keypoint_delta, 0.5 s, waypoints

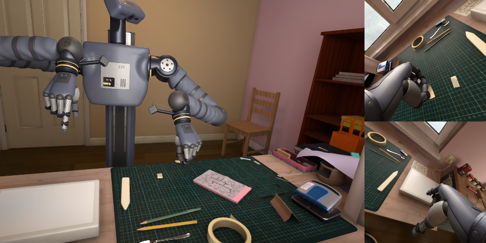R -315 197 616, -1 100 7, 18 7 -98, 70, tips 15 -12 123, 15 102 125, 6 43 75, -10 40 66, -21 39 59. L 30 336 675, -1 100 2, -46 -3 89, 0, tips 18 -39 106, 19 -51 108, 7 -45 62, -10 -43 56, -22 -41 51. Camera 384, 2 27 96, 100 -9 0

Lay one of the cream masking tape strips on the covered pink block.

R500500500499500505501500496t500500500i500503499m500501500r500500500l500500500 L617500454513501474512497474t502487492i503512491m500500500r500500500l500500500
